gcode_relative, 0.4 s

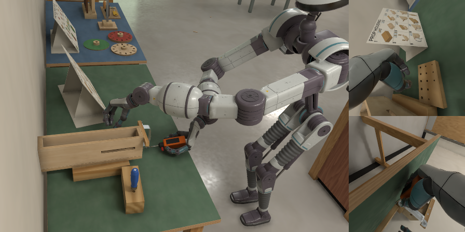R 748 170 836, 95 -10 -28, 1 95 -31, 35, tips 21 32 153, 29 88 155, 5 89 154. L 1014 100 912, 33 23 -91, -61 80 -2, 18, tips 21 -39 153, 29 -78 154, 6 -78 154. Base. Camera 1087 1302 1888, -23 -77 -60, -97 20 13

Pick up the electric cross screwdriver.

T1 G91 G1 X3.9 Y-0.1 Z0.2 A0.0 B0.0 C0.0 S20.7
T2 G91 G1 X0.0 Y0.0 Z0.0 A0.0 B0.0 C0.0 S18.0
